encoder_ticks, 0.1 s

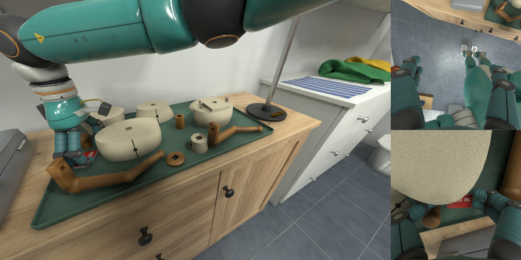R joints 80 14 -67 51 -107 83 78, 538 4 823, 0 1 -100, -89 45 1, 56, tips 0 -37 135, 12 36 136, -12 36 136. L joints 105 93 -54 126 -50 108 -24, 266 272 1197, 0 0 -100, 0 -100 0, 126, tips 0 75 145, 12 -74 147, -12 -74 147. Torso joints 487. Base. Head -38 34. Camera 178 -54 1062, 65 -51 -57, -61 -79 0
2954,2212,1283,2633,834,2991,2931,56,0,-37,135,12,36,136,-12,36,136,3246,3111,1433,3483,1478,3271,1772,126,0,75,145,12,-74,147,-12,-74,147,487,0,0,2048,1618,2440

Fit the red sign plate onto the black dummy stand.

2954,2210,1282,2630,834,2990,2931,55,0,-37,135,12,35,136,-12,35,136,3246,3111,1433,3483,1478,3271,1772,126,0,75,145,12,-74,147,-12,-74,147,487,0,0,2048,1618,2440
